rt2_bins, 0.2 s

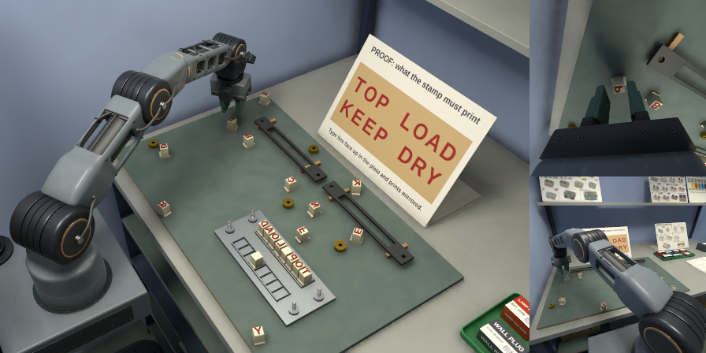R 623 315 82, 6 6 -100, 63 -78 -1, 30. Base. Camera -12 -851 1070, 39 62 -69, 84 -54 0

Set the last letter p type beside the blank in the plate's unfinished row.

0 128 128 121 128 128 128 174 128 128 128
